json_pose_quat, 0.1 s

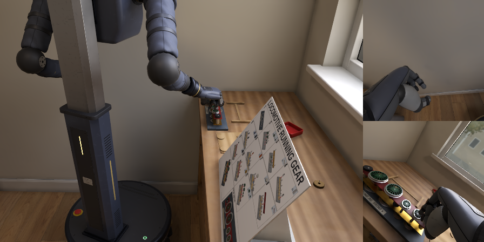R 227 -401 839, 27 -21 -94, 56 -76 33, 0, tips 21 45 80, 17 48 125, 6 44 74, -10 40 66, -22 39 60. L 204 317 749, 0 0 -100, -70 -72 0, 10, tips 15 -29 124, 15 -64 126, 6 -44 74, -10 -40 66, -22 -39 59. Base. Camera -894 -719 1418, 80 34 -49, 40 -92 1
{"right": {"position": [0.227, -0.401, 0.839], "rotation": [0.144, 0.932, 0.317, 0.097], "gripper": 0.000, "thumb": [0.021, 0.045, 0.080], "index": [0.017, 0.048, 0.125], "middle": [0.006, 0.044, 0.074], "ring": [-0.010, 0.040, 0.066], "little": [-0.022, 0.039, 0.060]}, "left": {"position": [0.204, 0.317, 0.749], "rotation": [0.002, 0.926, -0.377, 0.000], "gripper": 0.010, "thumb": [0.015, -0.029, 0.124], "index": [0.015, -0.064, 0.126], "middle": [0.006, -0.044, 0.074], "ring": [-0.010, -0.040, 0.066], "little": [-0.022, -0.039, 0.059]}, "base": [0.000, 0.000, 0.000]}

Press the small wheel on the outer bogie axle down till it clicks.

{"right": {"position": [0.227, -0.401, 0.837], "index": [0.017, 0.048, 0.124], "middle": [0.006, 0.043, 0.074]}, "left": {"index": [0.015, -0.064, 0.125], "little": [-0.021, -0.039, 0.059]}}
